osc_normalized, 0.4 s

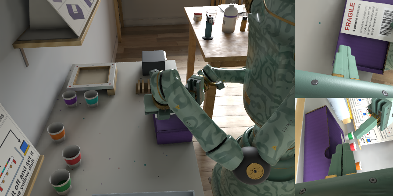R 398 46 876, 56 82 -8, 13 0 99, 0. L 489 133 902, 6 -45 -89, -100 -9 -3, 0. Base. Camera 509 770 1456, 3 -80 -60, -100 0 -4

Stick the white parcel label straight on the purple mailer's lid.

[0.001, -0.001, -0.008, -0.003, 0.008, 0.000, 0.98, 0.000, 0.000, 0.000, 0.000, 0.000, 0.000, 0.97, 0.000, 0.000, 0.000]
